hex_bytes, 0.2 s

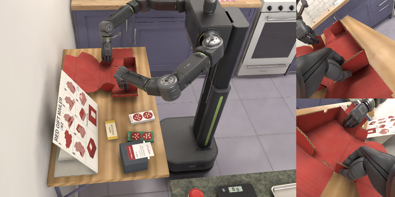R -174 1146 1408, -1 99 11, 8 11 -99, 0, tips 13 31 104, 17 42 104, 4 43 105, -11 43 102, -23 41 92. L -58 1169 1196, 15 99 -5, 18 -8 -98, 0, tips 12 -32 104, 18 -42 105, 4 -43 105, -10 -39 101, -23 -40 92. Base. Camera 1200, 4 72 69, 100 -5 0

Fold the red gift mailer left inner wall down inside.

8327FD7FD810711822FFF800800800800800800800800800800800800800800800800800800800800800FFF800800800800800800800800800800800800800800800800800800
